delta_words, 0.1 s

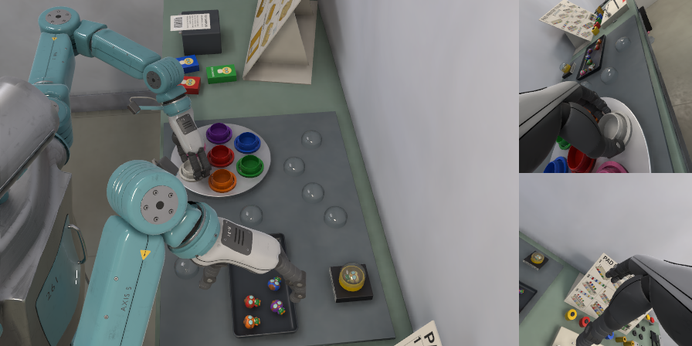R -14 666 393, 0 100 0, 100 0 -7, 96, tips 15 -12 123, 21 106 124, 4 106 125. L -162 1005 910, 1 100 0, -59 0 81, 47, tips 15 -16 125, 22 -78 125, 4 -78 125. Base. Camera 1896, 0 75 66, 100 0 0

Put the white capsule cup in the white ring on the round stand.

R right 0 L up 4 open 6t500504500i500497500m500495500 B500500500
